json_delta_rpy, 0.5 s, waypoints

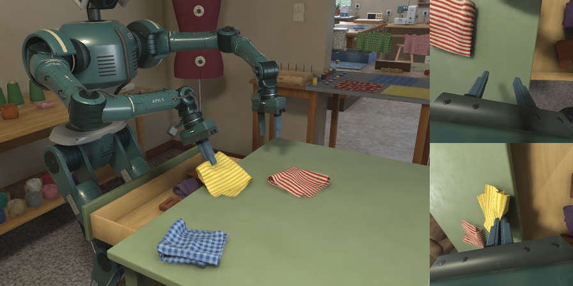R 506 -33 870, 46 1 -89, -89 1 -46, 3. L 584 210 902, 10 -3 -99, -96 25 -11, 54. Base. Camera 1148 -985 1362, -51 78 -35, 84 55 -2

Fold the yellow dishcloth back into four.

{"right": {"position": {"x": -33.7, "y": 0.0, "z": -41.4}, "rotation": {"roll": -0.2, "pitch": -3.4, "yaw": 0.0}, "grip": 0.00}, "left": {"position": {"x": 0.1, "y": 0.0, "z": 0.3}, "rotation": {"roll": -0.1, "pitch": 0.0, "yaw": 0.1}}, "base": {"forward": 0.6, "left": -0.3, "turn_left": 0.0}}
